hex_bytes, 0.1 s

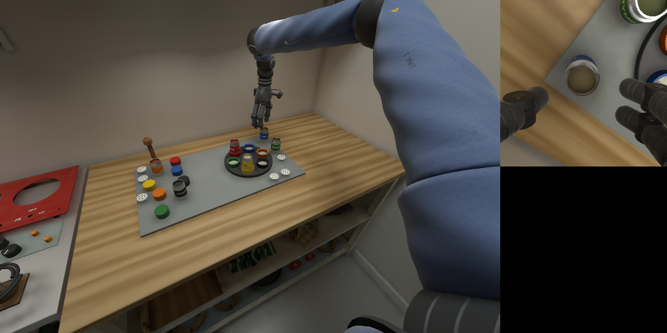R 61 453 888, -1 100 -2, -46 -2 -89, 68, tips 0 -46 177, 15 44 178, -15 44 178. Base. Camera 1433, 0 64 77, 100 0 0

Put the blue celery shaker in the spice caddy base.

8097D482C8008008008D5800800800800800800800800800800800800
